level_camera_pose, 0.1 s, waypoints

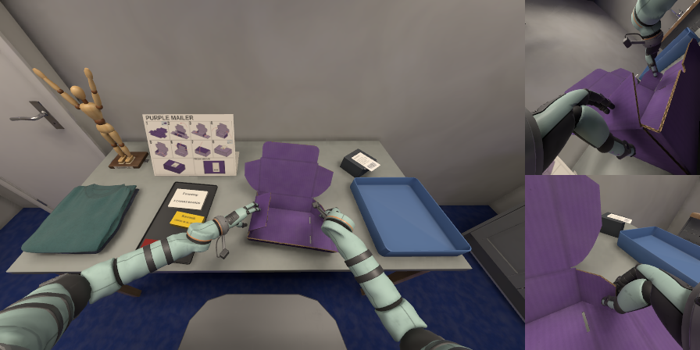R 239 636 358, -33 86 39, 87 11 49, 0, tips 14 35 104, 18 45 106, 4 44 104. L -41 598 330, 46 79 40, -60 61 -51, 67, tips 12 0 104, 18 -79 105, 4 -79 105. Base. Head 0 45. Camera 685, 0 74 67, 100 0 0
R560659340467586539587511549000t500500500i500500500m500500500 L490650333546579540440561449067t500500500i500500500m500500500 B500500500 E500500

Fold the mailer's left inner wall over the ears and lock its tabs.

R559662337469582548587504549000t502526485i498480490m500493496 L490650333547579540440561448066t500499500i500502501 E497505
